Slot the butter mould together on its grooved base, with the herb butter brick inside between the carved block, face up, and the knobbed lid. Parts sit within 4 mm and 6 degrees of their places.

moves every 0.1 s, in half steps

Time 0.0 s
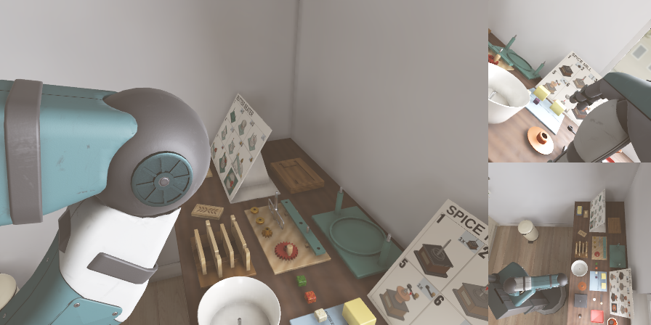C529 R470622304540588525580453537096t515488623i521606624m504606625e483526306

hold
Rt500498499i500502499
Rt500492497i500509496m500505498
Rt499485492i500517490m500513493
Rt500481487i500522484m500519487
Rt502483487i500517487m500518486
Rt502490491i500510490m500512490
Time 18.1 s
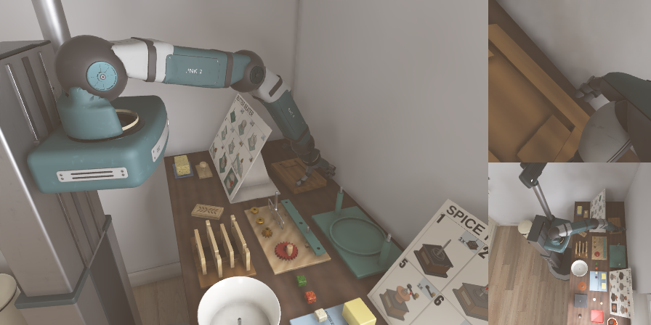C529 R567662500492599507586503551096t520464607i521615617m504620615e503543442

Rt496513509i500497502m500498501
Rt496514509i500496502m500497501
Rt496515509i500496502m500497501
Rt497516510i500496502m500497502
Rt497516509
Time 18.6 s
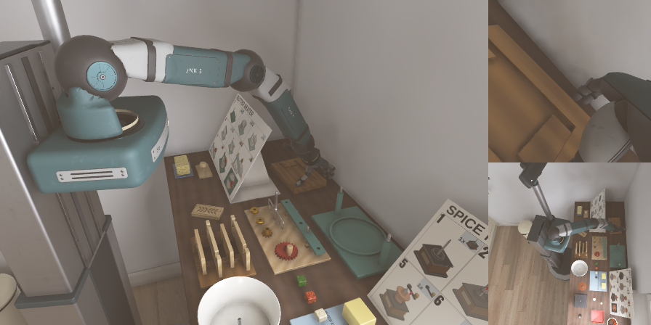C529 R566661500492599507586504551096t519466610i521609620m504616617e503543442

Rt497516509i500498501m500498501
Rt497516509i500497501m500498501
Rt497516508i500496502m500497502
Rt498516507i500496502m500496502
Rt498517506i500496502m500496502
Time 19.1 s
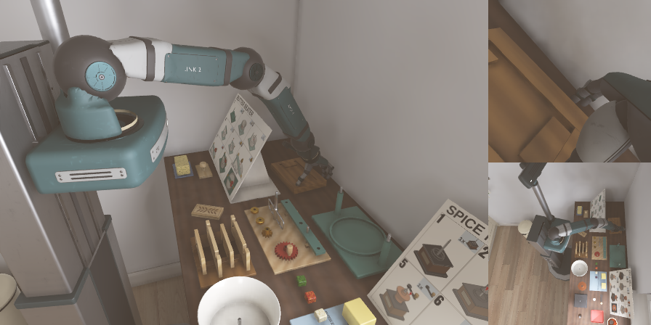C529 R566660500491599505585505552096t518473616i521604622m504612620e502542442

Rt498518506i500496502m500496502
Rt498521507i500491504m500491505
Rt498524507i500491504
Rm500493503
R509520495t498527508i500492502m500494502
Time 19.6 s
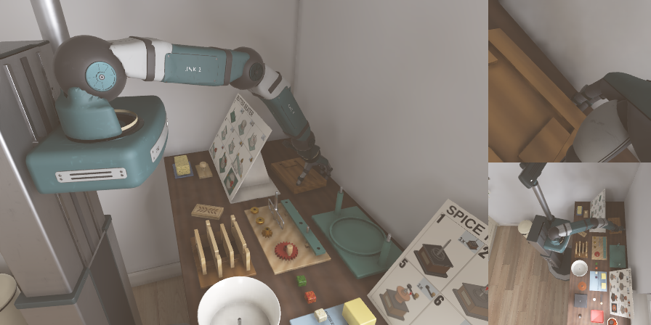C529 R566660500490599505585506552096t518475617i521598626m504602625e502542442

R505504493510502488500t498525508i500495501
R501490488512506489500t497520507i500496501m500498501
R490486476519512488500t498514505i500499501m500501500
R478484466523518488500t498508503i500501500
R470484459527520491500t498501501
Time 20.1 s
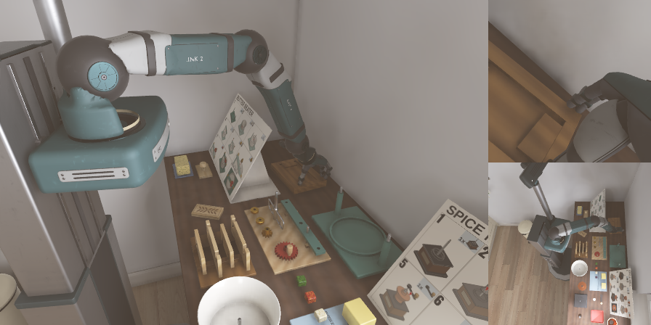C529 R563655496497598518590495543091t516492624i521597627m504600626e504532442

R470482459526522494500t499495498i500509497m500506499
R469482460527522495500t500496499
R469484462525520496500m500505500
R476486470519514497500m500502500
R483492480513510500500
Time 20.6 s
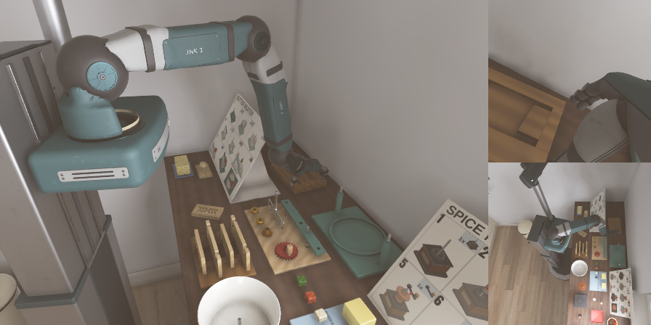C529 R556651487505592538596485525096t515488623i521606624m504606625e505525440

R491496491
hold
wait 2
Rm500496500
Ri498500500m500476497
Ri496500500m501450480
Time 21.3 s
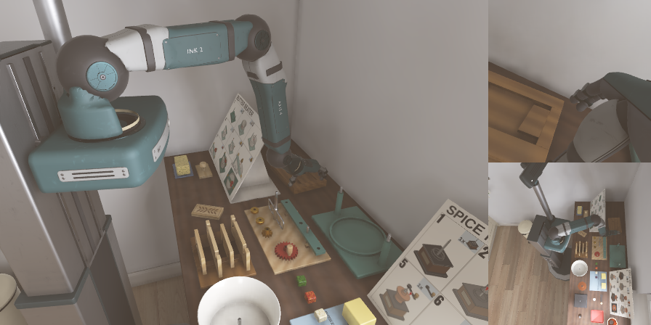C529 R556651487505592540596485524096t515488623i520606624m504598625e505524440

R500500500502500499500i495500500m502445457
Rm502466457
R500500500500500500500m501487473
hold
Rm500499495
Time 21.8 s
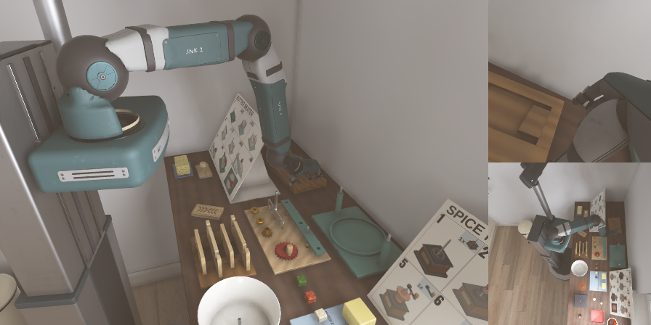C529 R556651487505592540596484524071t515488623i516606624m506544578e505524440

R500502500t500503501i500497501
R496510506500498500500t500504501i500495501
R492520515500496500500t500504501
R490526521500496500500t500503501i500497501
R489528523500496500500t499502500
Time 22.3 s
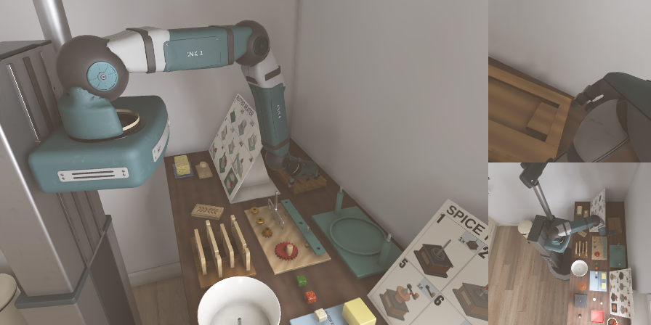C529 R554654489504592540595484526065t516492624i516601625m506544575e504528441

R492522524500496500500
R494516523500496500500
R502510517497496499500
R510506511494494496500
R518502504493494495500
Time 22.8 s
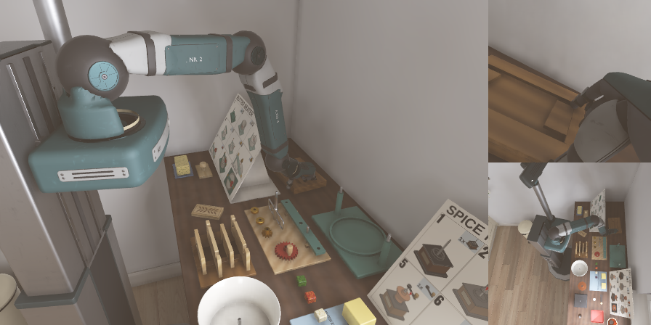C529 R554658494503592538594484530063t515493624i516600626m506544575e503533443

R521500498493496495500t500501500
R525498496491496496500t500503501
R525498496491494496500t500504501
R525498496491494496500t499505502
R523500497492496497500t500507502i500498501m500500499
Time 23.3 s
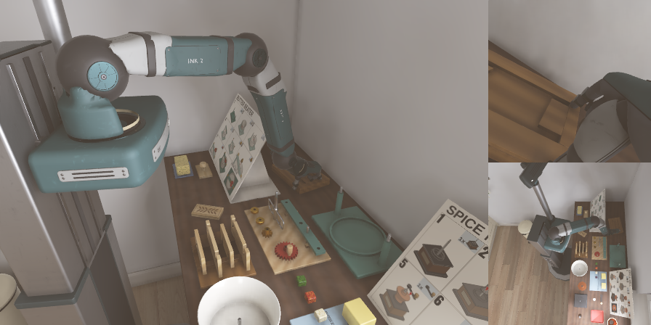C529 R560658494505595531592483536066t516491624i516600626m506544575e504534442

R525498496492496497500t500512502i500493501m500500497
R525500496491494496500t500518502i500486502
R525500496491494496500t500526502i500478502m500500497
R523500497492494497500t500527501i500480501m500500497
R517504498493496499500t500522501i500489500m500500497
